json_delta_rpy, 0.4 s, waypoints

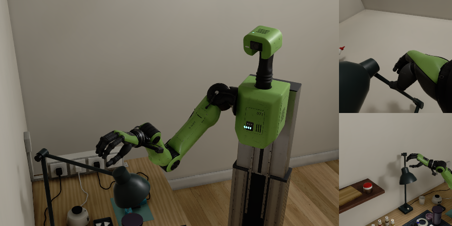R 698 -318 1374, 88 -23 -43, 43 -3 90, 33, tips 15 23 124, 21 71 125, 4 71 125, -12 71 122. Camera 1686 409 2162, -79 -40 -46, -46 89 1

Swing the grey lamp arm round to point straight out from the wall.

{"arm": {"position": {"x": 1.1, "y": -15.2, "z": -18.0}, "rotation": {"roll": -2.3, "pitch": -3.2, "yaw": 1.1}, "thumb": {"thumb_x": -0.1, "thumb_y": -0.5, "thumb_z": 0.4}, "index": {"index_x": 0.0, "index_y": 0.5, "index_z": 0.3}, "middle": {"middle_x": 0.0, "middle_y": -0.8, "middle_z": 0.2}}}
